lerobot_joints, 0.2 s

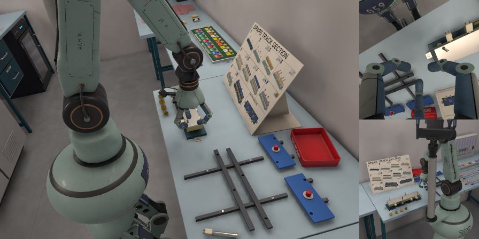R joints -6 7 140 0 30 -27, 279 35 114, -6 0 -100, 83 55 -4, 38, tips 0 -27 133, 24 14 132, -23 14 133. Torso joints 308. Base. Camera 179 -620 677, 7 77 -63, 97 -20 -13
{"j1.pos": -6.4, "j2.pos": 6.9, "j3.pos": 140.5, "j4.pos": -0.1, "j5.pos": 30.5, "j6.pos": -27.2, "grip.pos": 27, "thumb_x.pos": 0.0, "thumb_y.pos": -26.9, "thumb_z.pos": 132.7, "index_x.pos": 23.5, "index_y.pos": 13.9, "index_z.pos": 132.5, "middle_x.pos": -23.5, "middle_y.pos": 13.9, "middle_z.pos": 132.6, "t1.pos": 308.1, "forward.pos": 0.0, "left.pos": 0.0, "turn_left.pos": 0.0}

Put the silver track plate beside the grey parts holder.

{"j1.pos": -16.3, "j2.pos": 4.3, "j3.pos": 141.2, "j4.pos": -0.2, "j5.pos": 31.6, "j6.pos": -25.8, "grip.pos": 27, "thumb_x.pos": 0.0, "thumb_y.pos": -26.9, "thumb_z.pos": 132.1, "index_x.pos": 23.6, "index_y.pos": 13.6, "index_z.pos": 132.8, "middle_x.pos": -24.1, "middle_y.pos": 13.6, "middle_z.pos": 133.1, "t1.pos": 308.1, "forward.pos": -0.2, "left.pos": 0.0, "turn_left.pos": 0.0}
